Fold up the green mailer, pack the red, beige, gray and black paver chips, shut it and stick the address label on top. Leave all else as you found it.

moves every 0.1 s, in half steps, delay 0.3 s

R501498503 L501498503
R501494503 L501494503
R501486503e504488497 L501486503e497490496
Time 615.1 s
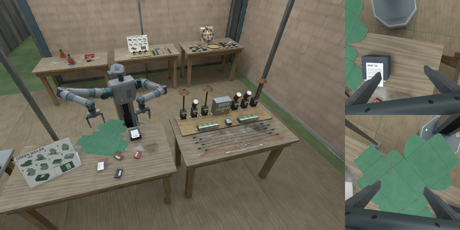C540 R299820586500600500585500553128e222740621 L418821604500600500585500553128e467766672

R501474503e504474497 L501474503e499478497
R501460503e504460497 L501460503e499464497
R500448504e504452497 L500448504e499454497
R500436504e503444499 L500438504e496446498
R501434503e503442499 L501436503e496444498
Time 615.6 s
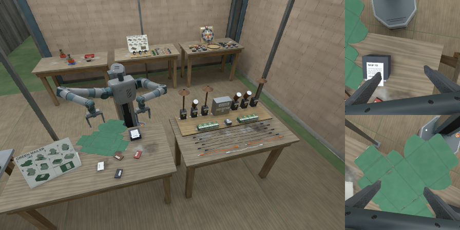C540 R299818586500600500585500553128e222738621 L418819604500600500585500553128e467764672

R501440503e504444497 L501442503e497448496
R501442503e504444497 L501444503e497448496
R501444503e504444497 L501444503e497448496
R501446503e504446497 L501446503e497450496
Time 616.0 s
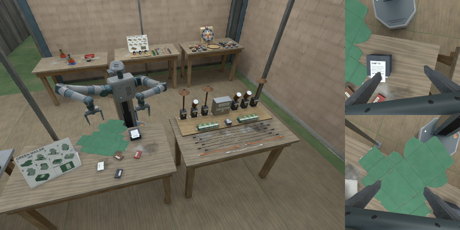C540 R299808586500600500585500553128e222729621 L418809604500600500585500553128e467755672

R500448504e504448497 L501448503e499452497
R500448504e504448497 L501448503e499452497
R501448503e505448496 L501448503e499452497
R501448503e505448496 L500448504e499450497
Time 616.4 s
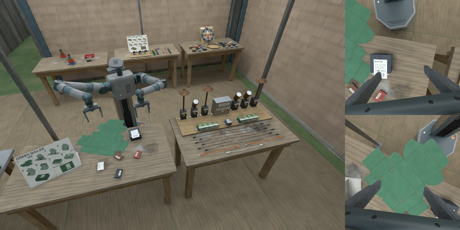C540 R299800586500600500585500553128e222720621 L418801604500600500585500553128e467746672

R501446503e505448496 L500446504e499450497
R501446503e504448497 L501448503e499450497
R500446504e504448497 L501448503e497452496
R500448504e504448497 L501448503e497452496
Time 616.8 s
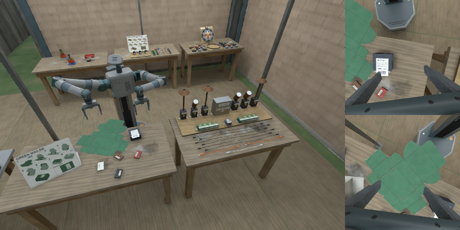C540 R299790586500600500585500553128e222711621 L418791604500600500585500553128e467737672

R501448503e505448496 L500448504e499452497
R501450503e505448496 L501450503e499452497
R501456503e504450493 L501456503e499456497
R500468504e504460493 L501468503e499466497
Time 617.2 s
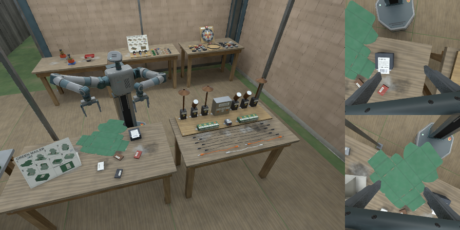C540 R299781586500600500585500553128e222702621 L418782604500600500585500553128e467728672

R500480504 L500482504
R501492503
L501496503
hold
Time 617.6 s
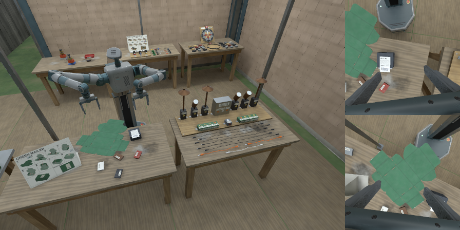C540 R299773586500600500585500553128e222694621 L418774604500600500585500553128e467720672

hold
hold
R500496504500538500500 L526492532496468491500
R500496504500578500500 L552490558494436481500
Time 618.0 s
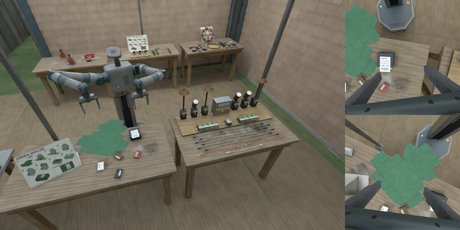C540 R299773586500600500585500553128e222693621 L418774604500600500585500553128e467719672

R500496504499606502500 L572486581492412473500
R502494505499614502500 L577484588491404470500e532450554
R501496503499614502500 L576484590491404470500e522430555
R500498500498616499500 L574484589491404470500e516428554
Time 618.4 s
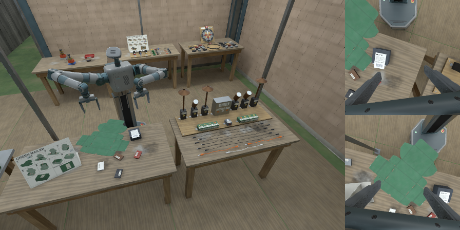C540 R298773586500600501596500528128e222691621 L423773609507600499571496570128e470717676

R499498502498616499500 L573484588493404471500e506422551
R499498502500610500500 L573484591493404471500e502430549
R501496503500576500500 L573482591493404471500e499432547
L570484589492408473500e495436545
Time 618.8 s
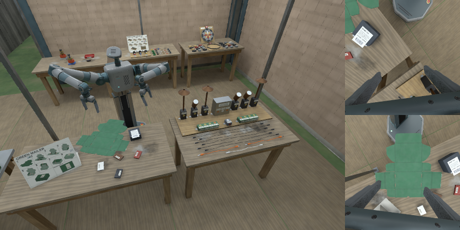C540 R299773586499600500591500460128e226683624 L436770624525597503519492598128e475706686

L548486563494436481500e494452531
R498498504500502500500 L523492533
L506496510499490497500
hold
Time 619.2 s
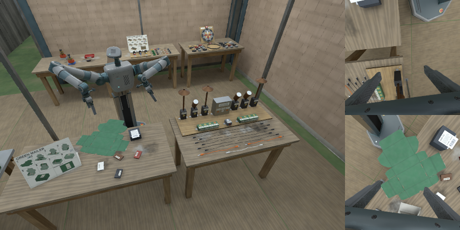C540 R299772586500600500567500426128e229677627 L447768637535593514469497595128e475694695

L501498503
R503496504
hold
L502498505
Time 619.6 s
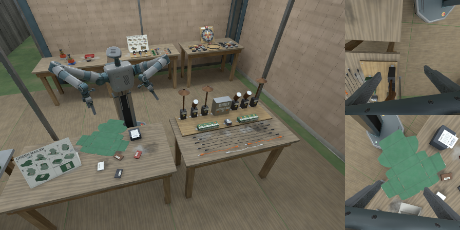C540 R298773586500600500566501425128e229677627 L450768641536591518455500589128e475690697

L501496507
hold
hold
hold
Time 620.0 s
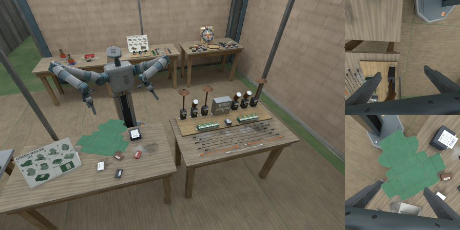C540 R299772586500600500567501425128e229677627 L450767642536591518455500589128e475690697

B500500499
B503501491
B508501478
B513502464
B517503451
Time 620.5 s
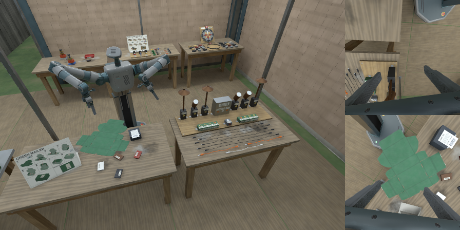C540 R298772586500600500566501425128e229677627 L450767642536591518455500589128e475690698

B521503440
B524503432
B525503428
B525504426
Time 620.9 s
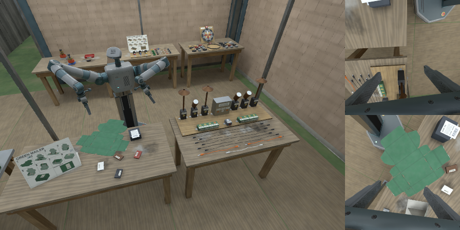C540 R285772587500600500557501418128e223677634 L442767624538591514466500594128e474690680

B524503427
L502498505 B523503431
B521503439
B517503450
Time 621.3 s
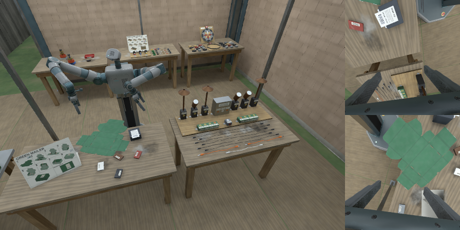C540 R261773592500600501538501407128e211677651 L423767594540591505487500599128e466690644

B513502463
B508501477
B503501490
hold
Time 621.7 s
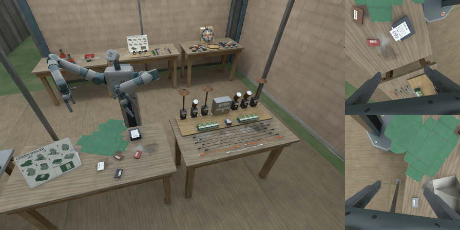C540 R244773599500600501522501402128e203677668 L403767575541591498504500600128e453690614

hold
hold
hold
hold
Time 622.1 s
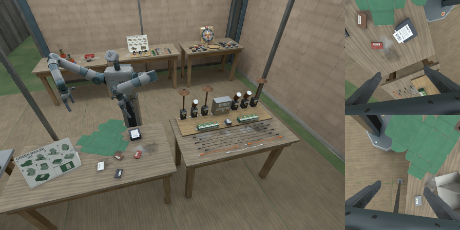C540 R241772602500600500519500402128e202677672 L400767572541591497507500600128e450690608

hold
L500500504501498503500
L497504505501498507500
L491510504500496512500
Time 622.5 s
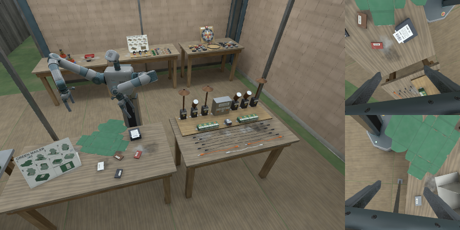C540 R241773601500600501519501402128e203677672 L400767572541591497507500600128e450690608

L485516503500494516500
L477520504502492522500
L471522502501488528500e524522502
L466522504502486533500e530526503
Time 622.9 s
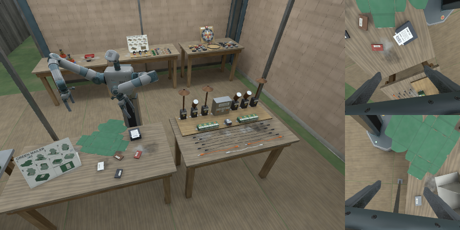C540 R241772602500600500519500402128e203677672 L399768572537593498506500600128e451691608

L460522503502482538500e534528505
L453520502504480543500e538534505
L448516499504476546500
L444510494504474550500
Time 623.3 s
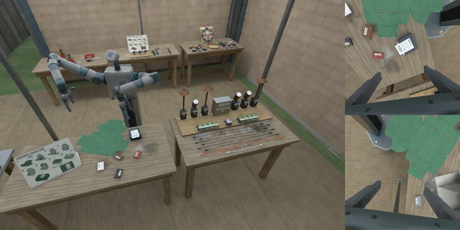C540 R241772601500600501519501402128e203677672 L393772572521598501499499600128e455695608

L439502491504470555500e551548512
L437494486507466558500e555550517
L437482481507462561500e552552517
L438472475509458562500e553554520
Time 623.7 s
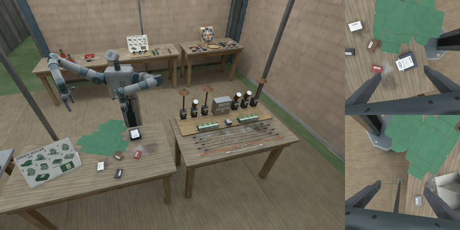C540 R241772601500600501519500402128e202677672 L384775572493600505485494599128e462701609

L441460470510456565500e553550524
L445450467512456566500e548548524
L446442466514454565500e546546525
L447438468520454563500e538536523
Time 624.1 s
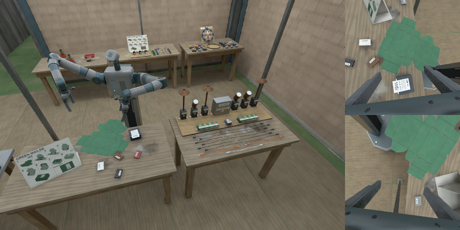C540 R241772601500600501519501402128e202677672 L372773568457590503467481592128e471709612

L447436471523454563500e529532518
L446436475528456561500e522522514
L444442478533456557500e511516506
L442450482538458555500e501510498
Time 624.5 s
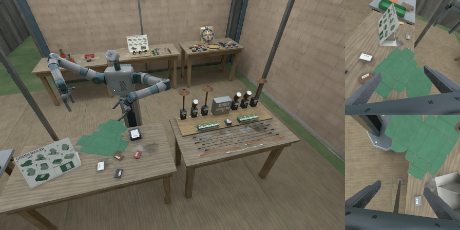C540 R241772601500600501519501402128e202677672 L364764562430571496455460580128e479716617

L441464486543458551500e493504492
L446478486547456544500e486496488
L454496484551454540500e479488484
L465514476554450534500
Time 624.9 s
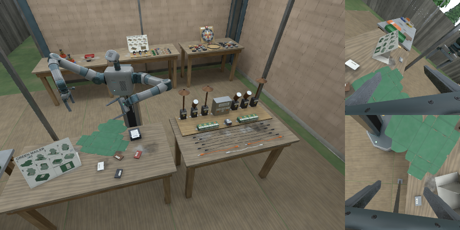C540 R241772601500600501519501402128e203677672 L354754558412545486456431557128e482718618

L482536467555444528500
L500554459556440522500
L520572452555436517500
L540590444553432511500e468488475
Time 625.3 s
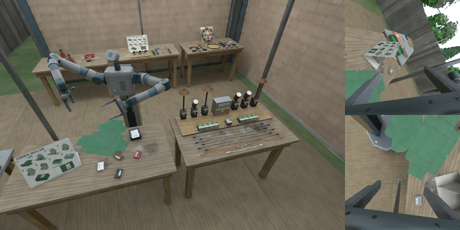C540 R241772601500600501519501402128e203677672 L345753554409527469467407516128e479716616

L562602438552426506500e464492474
L583610432549422502500e467500473
L604614427547416498500e462502470
L618608419543414496500e461514467
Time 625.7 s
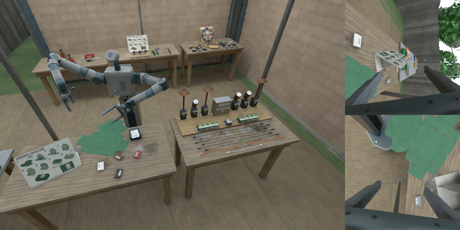C540 R241772601500600500519501402128e203677672 L348767545423533446479406473128e474713613

L626598412539412496500e458520465
L627582406536412497500e457534462
L623568406535412503500e461550463
L612558413532418508500e466560466
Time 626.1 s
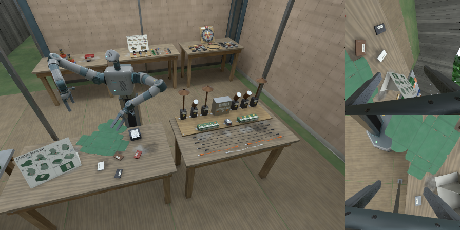C540 R241772601500600501519501402128e203677672 L365786531455551427501418442128e468714608

L600552430532424513500e471566470
L588550448531430515500e472568473
L580550467532436516500e474566477
L570556484534440517500e476562482
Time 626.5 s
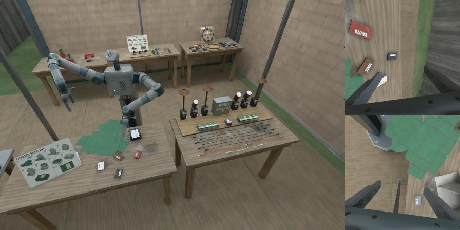C540 R241772601500600500519500402128e203677672 L386799515492567426535432435128e463722602

Re503502495 L560558499535444519500e478558486
L551560512535448519500e480558487
L541554520535454519500e482550490
L534556530535458519500e481552489
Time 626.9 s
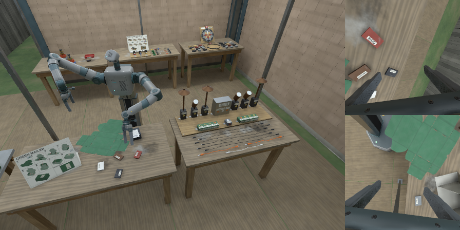C540 R241772601500600500519501402128e202677672 L398807509509579440562448441128e459733599

L526552532533462518500e483546493
L516546536533466518500e482544492
L512540536532472517500e484544496
L508534536528474515500
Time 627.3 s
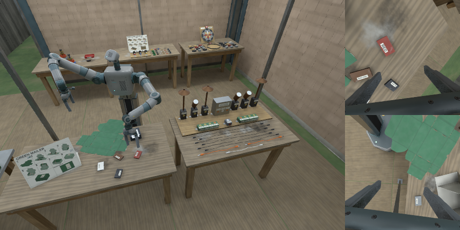C540 R241773601500600501519501402128e203676672 L406819513514593465585471455128e456742597

L506532535526478514500
L503526531523480513500
L501520528518484512500
L498516524515488510500
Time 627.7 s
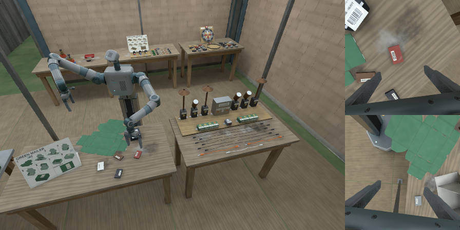C540 R241772601500600500519500402128e203677672 L408826519508599485594487467128e454749596

L498512520511492509500e490524497
L499506513509494505500
L501502510
L502500505502498501500
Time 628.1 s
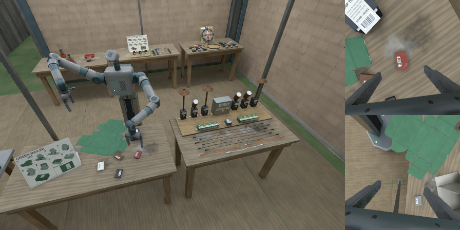C540 R241772601500600501519501402128e203677672 L408830523502600497597498475128e453752596

hold
hold
hold
hold
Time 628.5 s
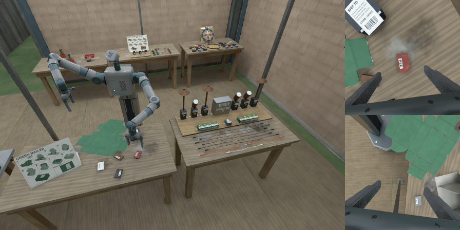C540 R241772601500600501519501402128e203677672 L408831524500600500597500477128e453755596

hold
L500498500
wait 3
L504542502500500500460
L506586501500500500460
L506626501500500500462
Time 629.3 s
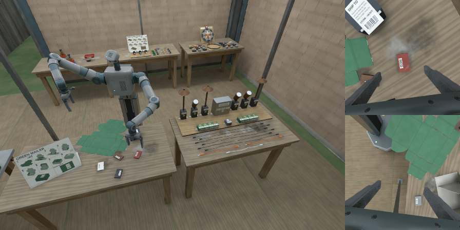C540 R241772601500600501519501402128e203677672 L407831524500600500597500477128e452755596

L506634501e467570502
L504620502e465562501
L504596502e469552503
L502568501e472538501
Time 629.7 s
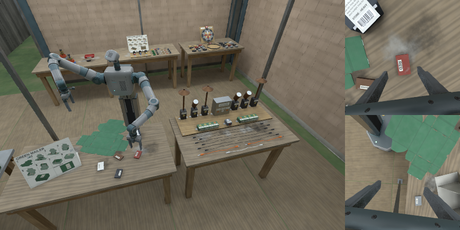C540 R241772602500600500519500402128e203677672 L408843524500600500597500477082e450761596

L501548503
L503526504
hold
L502500501
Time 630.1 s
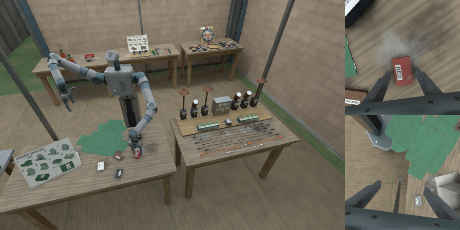C540 R241772601500600501519501402128e203677672 L408862523500600501597500477072e445771597

hold
hold
L501498503499500502460
L501498503499500502460
L501498503500500500460
